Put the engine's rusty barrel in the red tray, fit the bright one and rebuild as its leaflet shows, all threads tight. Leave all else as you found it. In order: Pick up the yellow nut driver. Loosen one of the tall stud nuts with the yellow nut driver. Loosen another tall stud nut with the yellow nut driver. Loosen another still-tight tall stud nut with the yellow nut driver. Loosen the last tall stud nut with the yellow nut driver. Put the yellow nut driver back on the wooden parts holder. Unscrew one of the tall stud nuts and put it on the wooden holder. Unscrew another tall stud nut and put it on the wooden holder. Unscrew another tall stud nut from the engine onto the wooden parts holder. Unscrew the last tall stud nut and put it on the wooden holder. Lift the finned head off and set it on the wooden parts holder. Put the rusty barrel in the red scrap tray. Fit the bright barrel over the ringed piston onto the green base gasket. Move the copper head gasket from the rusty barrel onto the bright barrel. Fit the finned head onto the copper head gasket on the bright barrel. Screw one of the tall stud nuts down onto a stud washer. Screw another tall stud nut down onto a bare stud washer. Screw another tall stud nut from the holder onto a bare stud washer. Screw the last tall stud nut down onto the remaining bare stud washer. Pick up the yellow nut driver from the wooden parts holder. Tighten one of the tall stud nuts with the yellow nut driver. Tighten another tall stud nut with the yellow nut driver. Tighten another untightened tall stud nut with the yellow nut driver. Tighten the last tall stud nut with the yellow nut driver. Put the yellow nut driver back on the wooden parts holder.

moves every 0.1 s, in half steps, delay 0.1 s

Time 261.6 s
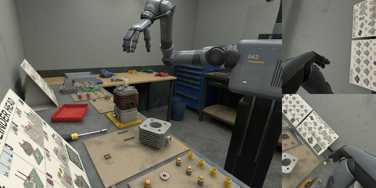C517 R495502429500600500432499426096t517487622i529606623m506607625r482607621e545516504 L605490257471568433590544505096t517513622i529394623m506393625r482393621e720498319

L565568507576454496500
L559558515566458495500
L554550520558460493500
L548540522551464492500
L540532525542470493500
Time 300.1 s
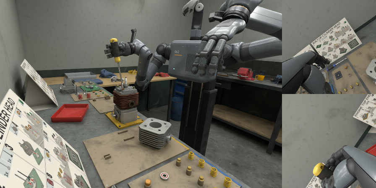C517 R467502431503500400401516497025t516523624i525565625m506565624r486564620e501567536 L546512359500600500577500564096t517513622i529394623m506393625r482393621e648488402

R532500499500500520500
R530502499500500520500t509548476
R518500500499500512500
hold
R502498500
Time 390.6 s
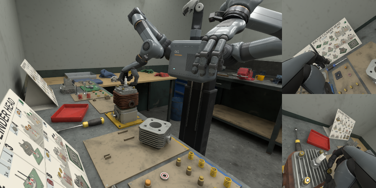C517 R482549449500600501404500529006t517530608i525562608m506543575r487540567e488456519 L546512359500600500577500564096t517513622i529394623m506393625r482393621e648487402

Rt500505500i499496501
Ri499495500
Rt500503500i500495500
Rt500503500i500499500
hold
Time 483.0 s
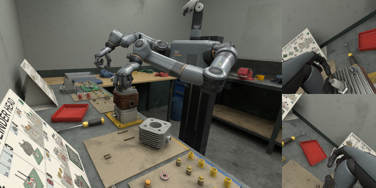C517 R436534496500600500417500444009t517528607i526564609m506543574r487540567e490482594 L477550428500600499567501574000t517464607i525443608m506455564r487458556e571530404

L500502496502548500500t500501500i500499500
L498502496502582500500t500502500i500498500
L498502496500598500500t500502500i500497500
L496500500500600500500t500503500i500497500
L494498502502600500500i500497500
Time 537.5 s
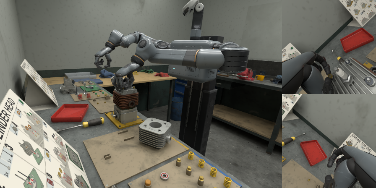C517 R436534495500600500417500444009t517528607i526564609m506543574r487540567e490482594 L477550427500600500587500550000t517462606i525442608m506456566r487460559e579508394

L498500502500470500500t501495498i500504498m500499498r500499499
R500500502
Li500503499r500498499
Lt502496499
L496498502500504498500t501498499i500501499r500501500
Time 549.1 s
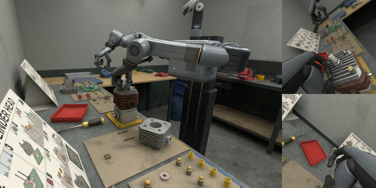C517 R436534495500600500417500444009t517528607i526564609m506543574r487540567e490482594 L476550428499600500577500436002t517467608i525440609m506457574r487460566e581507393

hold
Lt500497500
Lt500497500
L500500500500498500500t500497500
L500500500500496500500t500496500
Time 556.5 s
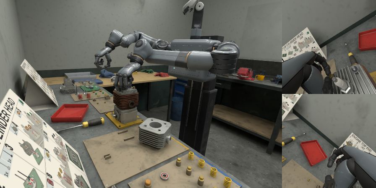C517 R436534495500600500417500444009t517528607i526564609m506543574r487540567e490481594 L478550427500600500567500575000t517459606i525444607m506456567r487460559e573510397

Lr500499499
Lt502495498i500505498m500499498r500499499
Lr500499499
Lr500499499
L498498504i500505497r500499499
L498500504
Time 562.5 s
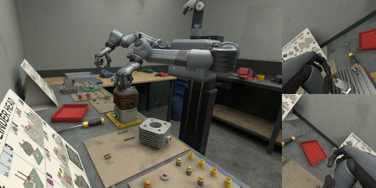C517 R436534495500600500417500444009t517528607i526564609m506543574r487540567e490481594 L478549426501600499567500575000t517457606i525445608m506455563r486457556e573509397

L498506504500514500500t501507501i500497500m500501507r500502506
L496506504502552500500t501512503i501493501m500500508r500501507e537494481
L496504504502594498500t501512503i501492502m500499507
L496500500500612500500t501510501m500500506r500501505
L496500498500612502500t500505500i500498500r500501504e545482482
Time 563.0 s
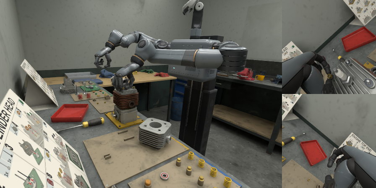C517 R436534496500600500417500444009t517528607i526564609m506543574r487540567e490481594 L477550427501600499594499535005t517468608i525438609m506455572r487459563e580508394

L498498498500576502500t500501500e525476490
L498498500502530502500t500499500
hold
hold
Lt500499500i500501500
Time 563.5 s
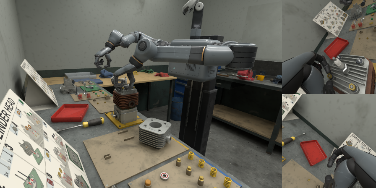C517 R436534496500600500417500444009t517528607i526564609m506543574r487540567e490481594 L476550427500600500600500492007t518470608i525437609m506456575r487460567e585505391

L500500500t500495500i500505500
hold
Li500505500
L500500500t500497500i500499500
hold
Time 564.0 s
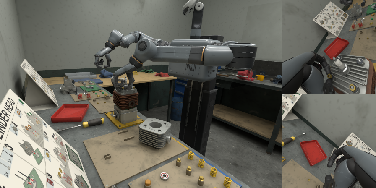C517 R436534495500600500417500444009t517528607i526564609m506543574r487540567e490481594 L476550427500600500600500492000t518465608i525441609m506456575r487460567e585505392

Lt499497500
L502500500500498500500t500496500
L500500500500496500500
L500500500500488500500t500496500
L502502500500448500500t501499498i500503498m500500499e490524505
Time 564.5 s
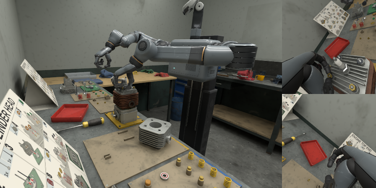C517 R436534495500600500417500444009t517528607i526564609m506543574r487540567e490481594 L476550427500600500600500494000t517462608i525439609m506456575r487460567e585505392

L504502500498406500500t501497497i500505498m500500497r500500497
L506500501500384500500t501495496i499507497
L504498504498388500500m500500497r500500497
L502498504498430500500m500500497r500500497
L500498504t502495498i500504498m500500497r500500497
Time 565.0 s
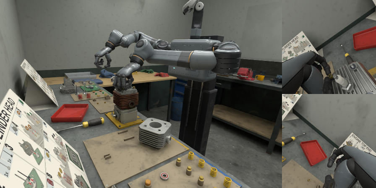C517 R436534495500600500417500444009t517528607i526564609m506543574r487540567e490481594 L478550427500600500568500573000t516459606i525443608m506456571r487460563e574510397

L500496502i500504498m500500497r500500497
L500494502m500500497r500500497
L498494502i500505498m500500497
L498494504m500500497r500499497
L498494504500500500500t502496498i500504498m500500497
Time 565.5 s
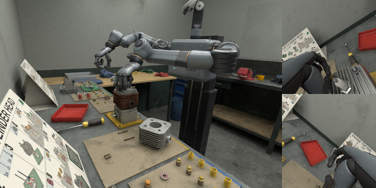C517 R436534495500600500417500444009t517528607i526564609m506543574r487540567e490481594 L478549426500600500567500574000t516458606i525445608m506456566r487459559e573510397

Li500505498
Lt502496499m500499498r500499499
hold
Lr500499499
L500504504t502497499
L500506504i500505497
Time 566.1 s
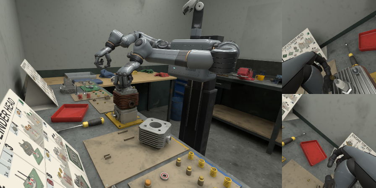C517 R436534495500600500417500444009t517528607i526564609m506543574r487540567e490481594 L478549426500600500567500574000t517455605i525445608m506455563r486457556e573510397

L498508504
L498510504
L500510506500500498500
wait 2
L498500500500500500500
hold
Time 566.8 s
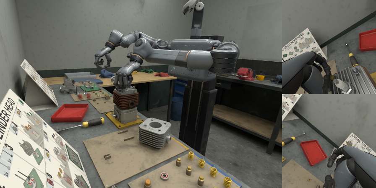C517 R436534495500600500417500444009t517528607i526564609m506543574r487540567e490481594 L478549426500600500566500575000t517455605i525446607m506455563r486457556e573510397

hold
hold
L500500500
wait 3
Li500504498
L500504502500502500500t501499499i500503498m500500501r500500501
L500508506500506500500t500506501i500498500m500501505r500501505
L499510506500534498500t500513503i501492501m500500506r500502508
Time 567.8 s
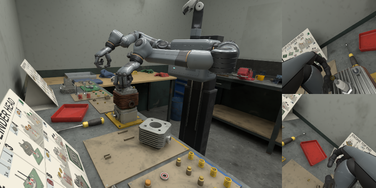C517 R436534495500600500417500444009t517528607i526564609m506543574r487540567e490481594 L478549426500600500568500573000t516456604i525446607m506455565r487458558e573510397

L496508504500578498500t501515504i501491502m500501508r500500507
L496504502500608498500t501514503m500501507r500501505
L498500498500614500500t501507501r500501503e552486478
L498498496502592502500t500502500m500500502r500501502e535472485
L498496498502548504500i500501500
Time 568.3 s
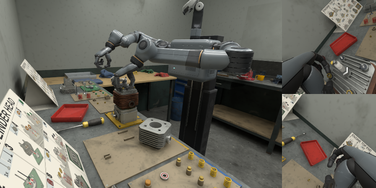C517 R436534495500600500417500444009t517528607i526564609m506543574r487540567e490481594 L477550427501600499600499497009t517472608i525437609m506457574r487460566e585507392

Lt500497499i500503499
Lt501494498i500506498m500500497r500500497
Lt500499500i500499500m500500501r500500501
Lt500497501i500499501m500500501r500500501
L500502500
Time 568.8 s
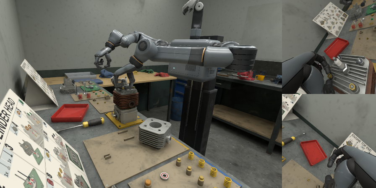C517 R436534495500600500417500444009t517528607i526564609m506543574r487540567e490481594 L476550427500600500600500491004t518468607i525438609m506457575r487460566e586506392

Lt500497500
Lt500496500
hold
Lt500497500
Lt500497500
L502498500500498500500t500497500
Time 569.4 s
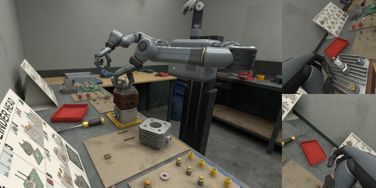C517 R436534495500600500417500444009t517528607i526564609m506543574r487540567e490481594 L476550427500600500600500491000t517463608i525438609m506456575r487460567e586506392

L500498500500496500500t500501499i500501499
L500500500500496500500t500500498i500503498m500500499r500500499
L500502500500476498500t500499498i500504498m500500497r500500497
L504502500500432498500e483516507
L506500500498398500500m500500497r500500497
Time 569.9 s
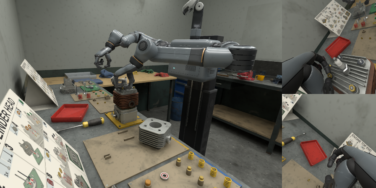C517 R436534495500600500417500444009t517528607i526564609m506543574r487540567e490481594 L477550427501600500600499507000t517463607i525440608m506456573r487460565e584508392

L506500501498386500500t501498499m500500497r500500497
L504500504498400500500t501497499i500502499m500500497r500500497
L500498504498444500500i500503499m500500497r500500497
L498496502t501496499i500504499m500500497r500500497
Lt502495498m500500497
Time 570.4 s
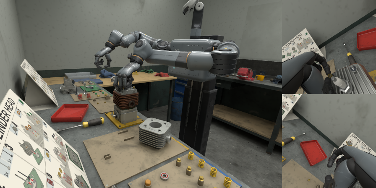C517 R436534495500600500417500444009t517528607i526564609m506543574r487540567e490481594 L478550427501600500567500574000t517461606i525443607m506456568r487460560e573511398

L500496500m500500497r500499498
L498494502t502494498i500504499m500500497r500499498
L498494502t501495498m500499498
Lt501495498r500499499
Lt502495498i500505498m500499499
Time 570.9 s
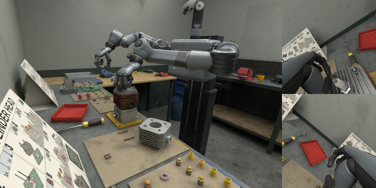C517 R436534495500600500417500444009t517528607i526564609m506543574r487540567e490481594 L478549427501600500567500574000t516459606i525445608m506456564r487458557e573510398

Lt502495498r500499499
Li500505497
Lt502496498i500505497
L498502504t502497499
L499504506
L500508506
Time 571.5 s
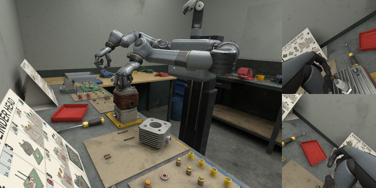C517 R436534495500600500417500444009t517528607i526564609m506543574r487540567e490481594 L478549426500600500567500575000t517456605i525446608m506455563r486457556e573510398

Lt502497499i500505498
hold
hold
L500500502500500500500
hold
Lt502496499
hold
L500500500500500500500i500505497
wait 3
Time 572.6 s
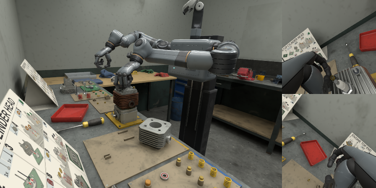C517 R436534495500600500417500444009t517528607i526564609m506543574r487540567e490481594 L478549426500600500566500575000t516455606i525446608m506455563r486457556e573510397

hold
L500506504500504500500t502498499i500504498m500500501r500500501
L499510506500516498500t501505500i500498499m500501504r500501504
L499508506500556498500t501513501i501492500m500502508r500501505
L497506506500598498500t500516502i501489501m500500506r500503507
L496504504500614500500t501515504i501492502m500500506r500502507e562488473
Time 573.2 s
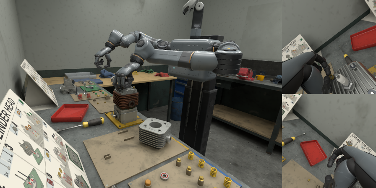C517 R436534495500600500417500444009t517528607i526564609m506543574r487540567e490481594 L477550427501600500585499553000t517462605i525442608m506457569r487459560e576510396

L496498498500610502500t500507501m500500505r500501505
L498496498502572502500t500501500m500500504e523480490
L498498498502526502500i500501500
hold
Lt500499500
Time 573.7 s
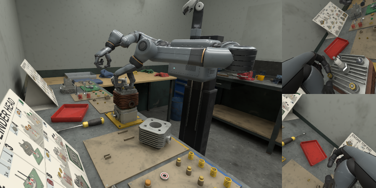C517 R436534495500600500417500444009t517528607i526564609m506543574r487540567e490481594 L476550427500600499600500491008t517471607i525437609m506456575r487460566e585507392

Li500503500
Lt500496501i499505500
L500500500i499505500
L500502502t500496500i500501500
hold
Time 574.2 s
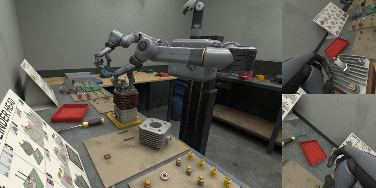C517 R436534495500600500417500444009t517528607i526564609m506543574r487540567e490481594 L476550427500600500600500492002t517467608i525441609m506456575r487460566e585507392

Lt500497500
Lt500497500i500499500
L502500500500498500500t500497500
Lt500496500
L500500500500498500500t500496500
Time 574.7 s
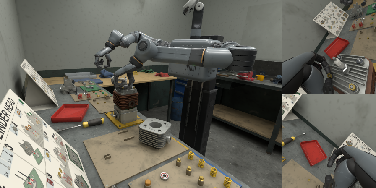C517 R436534495500600500417500444009t517528607i526564609m506543574r487540567e490481594 L477550427500600500600500492000t517463608i525439609m506456575r487460566e585507392

L500500500500492500500t500499500
L502500500500468500500t501500499i500503499m500500499
L502502500500440500500t501497497i499505497m500500497r500500498
L502502500500424500500t501495497i499507497r500500497e473502510
L504500500500420500500t501495497m500500497
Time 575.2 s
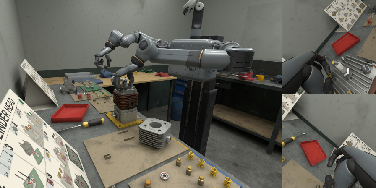C517 R436534495500600500417500444009t517528607i526564609m506543574r487540567e490481594 L477550427500600500595500531000t517462607i525442608m506456573r487460565e582508393

L504500502498420500500m500500497r500500497
L502500504498426500500t502495498i500504499m500500497r500500497
L500498504498452500500m500500497r500500497
L498496504500482498500m500500497r500500497
L498496504t502495498i500504498m500500497
